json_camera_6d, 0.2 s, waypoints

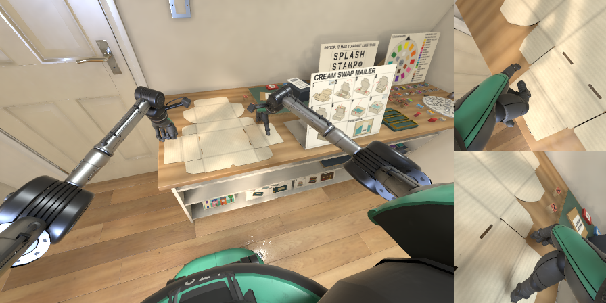R 173 -124 734, 16 68 71, -25 -67 70, 96, tips 15 -12 123, 21 106 124, 4 106 125, -13 107 122, -28 104 102. L -222 -25 624, 8 91 40, 24 38 -90, 0, tips 26 -83 88, 27 -143 97, 6 -40 64, -10 -37 60, -14 -29 86. Base. Head -14 45. Camera 1308, 3 -63 -78
{"right": {"position": [0.173, -0.124, 0.734], "rotation": [-0.954, 0.291, -0.067, -0.254, -0.671, 0.697], "gripper": 0.096, "thumb": [0.015, -0.012, 0.123], "index": [0.021, 0.106, 0.124], "middle": [0.004, 0.106, 0.125], "ring": [-0.013, 0.107, 0.122], "little": [-0.028, 0.104, 0.102]}, "left": {"position": [-0.222, -0.025, 0.624], "rotation": [0.968, -0.171, 0.184, 0.237, 0.376, -0.896], "gripper": 0.000, "thumb": [0.026, -0.083, 0.088], "index": [0.027, -0.143, 0.097], "middle": [0.006, -0.040, 0.064], "ring": [-0.010, -0.037, 0.060], "little": [-0.014, -0.029, 0.086]}, "base": [0.000, 0.000, 0.000], "head": [-0.247, 0.784]}

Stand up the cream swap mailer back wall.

{"right": {"position": [0.173, -0.122, 0.736], "rotation": [-0.954, 0.291, -0.067, -0.253, -0.670, 0.697], "gripper": 0.096, "thumb": [0.015, -0.012, 0.123], "index": [0.021, 0.106, 0.124], "middle": [0.004, 0.106, 0.125], "ring": [-0.013, 0.107, 0.122], "little": [-0.028, 0.104, 0.102]}, "left": {"position": [-0.222, -0.023, 0.626], "rotation": [0.968, -0.171, 0.184, 0.236, 0.376, -0.896], "gripper": 0.000, "thumb": [0.027, -0.083, 0.088], "index": [0.027, -0.143, 0.097], "middle": [0.006, -0.040, 0.064], "ring": [-0.010, -0.038, 0.059], "little": [-0.012, -0.029, 0.082]}, "base": [0.000, 0.000, 0.000], "head": [-0.248, 0.784]}
